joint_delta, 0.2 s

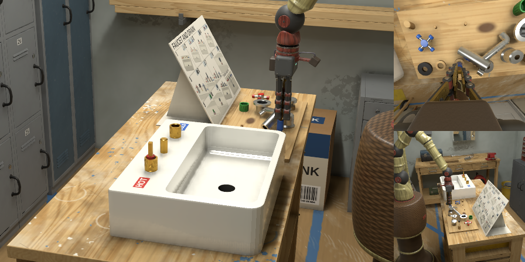R joints -7 -1 36 114 0 30 -13, 437 50 945, 0 0 -100, 35 -94 0, 7. Torso joints 246. Base. Camera -469 1630 1606, 57 -73 -37, -79 -62 2

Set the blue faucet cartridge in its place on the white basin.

R470491482493499534531493 B500500500
